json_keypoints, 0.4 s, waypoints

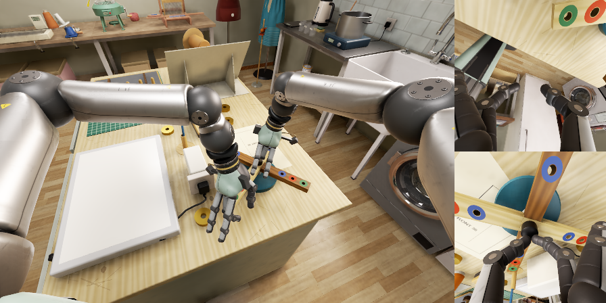R 653 -37 121, -4 20 -98, -100 2 4, 0, tips 0 -8 143, 23 100 131, 0 10 146, -23 102 129. L 394 4 174, -25 -33 -91, 80 -60 0, 35, tips 0 27 145, 23 -102 129, 0 -25 147, -23 -100 132. Base. Head 8 46. Camera 132 12 673, 69 10 -72, 14 -99 0
{"right": {"points": [657.0, -61.7, 238.2, 662.8, -37.3, 120.4, 642.8, -37.0, 121.2], "thumb": [0.0, -7.9, 142.8], "index": [23.0, 100.0, 131.5], "middle": [0.0, 9.9, 145.7], "ring": [-23.0, 102.2, 128.8]}, "left": {"points": [423.0, 43.5, 283.1, 415.4, -12.2, 173.6, 371.7, 20.7, 173.6], "thumb": [0.0, 27.0, 145.0], "index": [23.0, -102.2, 129.4], "middle": [0.0, -25.4, 146.8], "ring": [-23.0, -100.0, 131.6]}, "base": [0.0, 0.0, 0.000], "head": [0.144, 0.803]}

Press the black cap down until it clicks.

{"right": {"points": [659.3, -62.9, 217.1, 664.2, -39.0, 99.2, 644.2, -38.6, 100.1], "thumb": [0.0, 1.5, 138.6], "index": [23.0, 95.2, 135.5], "middle": [0.0, -9.9, 136.2], "ring": [-23.0, 97.1, 132.9]}, "left": {"points": [425.4, 43.6, 282.4, 417.4, -12.0, 173.0, 374.1, 20.6, 173.0], "thumb": [0.0, 26.5, 144.9], "index": [23.0, -102.6, 128.6], "middle": [0.0, -25.3, 146.9], "ring": [-23.0, -103.1, 129.1]}, "base": [0.2, -0.4, 0.000]}
